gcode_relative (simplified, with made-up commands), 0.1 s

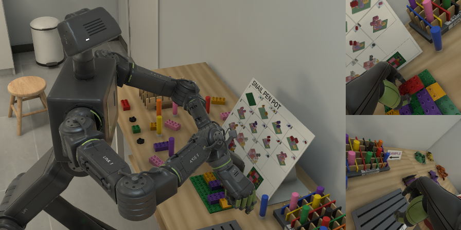R 504 -286 183, 1 1 -100, 82 -57 0, 26, tips 15 18 124, 15 75 125, 6 44 74, -10 40 66, -21 39 60. L 503 -29 50, -11 -6 -99, -93 -35 13, 16, tips 14 -24 124, 15 -66 126, 7 -45 63, -10 -43 56, -22 -42 51. Base. Camera 339 -1304 1143, -3 84 -54, 100 4 2

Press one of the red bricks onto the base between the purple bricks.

T2 G91 G1 X0.1 Y0.6 Z-4.1 A0.0 B0.0 C0.0 S1.3
